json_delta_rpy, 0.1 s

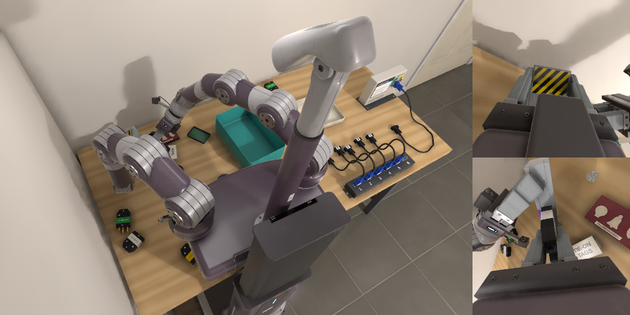R 504 164 927, -1 63 -77, 67 -57 -48, 23. L 559 254 926, 93 -34 -12, -20 -75 63, 64. Base. Camera -315 307 2044, 46 -30 -84, -45 -89 7

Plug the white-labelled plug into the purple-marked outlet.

{"right": {"position": {"x": 0.1, "y": 1.6, "z": -1.9}, "grip": 0.00}, "left": {"grip": 0.57}}
